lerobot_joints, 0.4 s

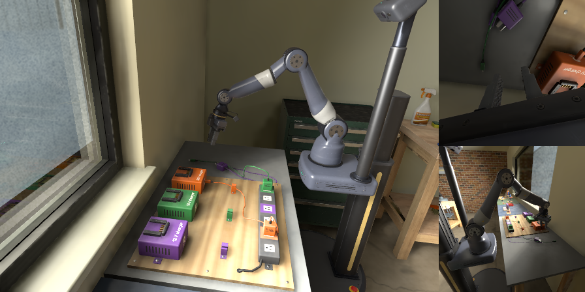R joints -4 41 75 8 50 -31, 618 61 153, 23 12 -97, -51 86 -2, 33. Torso joints 538. Base. Camera 447 1289 693, 10 -91 -41, -99 -13 4
{"j1.pos": -3.8, "j2.pos": 41.5, "j3.pos": 75.0, "j4.pos": 7.9, "j5.pos": 49.9, "j6.pos": -31.4, "grip.pos": 30, "t1.pos": 537.8, "forward.pos": 0.0, "left.pos": 0.0, "turn_left.pos": 0.0}

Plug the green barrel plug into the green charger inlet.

{"j1.pos": -0.9, "j2.pos": 55.8, "j3.pos": 54.4, "j4.pos": 2.2, "j5.pos": 57.1, "j6.pos": -13.4, "grip.pos": 30, "t1.pos": 537.8, "forward.pos": 0.0, "left.pos": 0.0, "turn_left.pos": 0.0}
